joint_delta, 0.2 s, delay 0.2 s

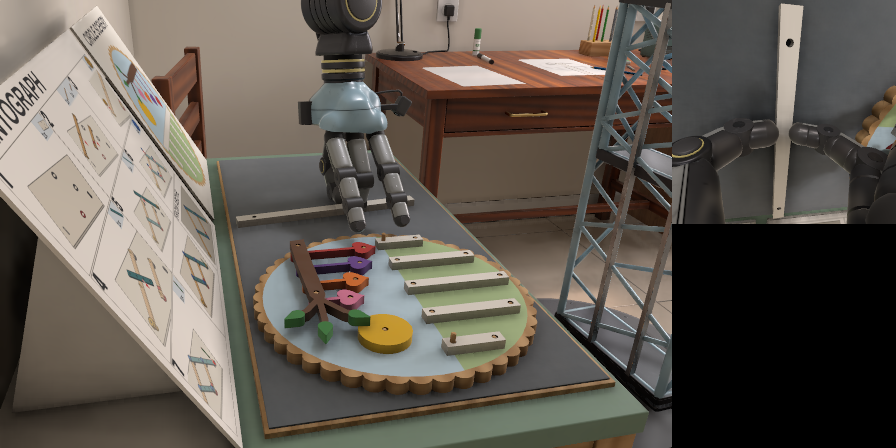R joints 5 75 11 104 -23 2 -71, 606 101 778, 0 18 -98, -3 98 18, 9, tips 0 -17 158, 30 117 163, 0 15 160, -30 117 163. Torso joints 776. Camera 882 869 1123, -29 -86 -42, -95 31 2

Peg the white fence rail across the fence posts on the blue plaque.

R502480503515500505502491t500505497i500487508m500492496r500487508
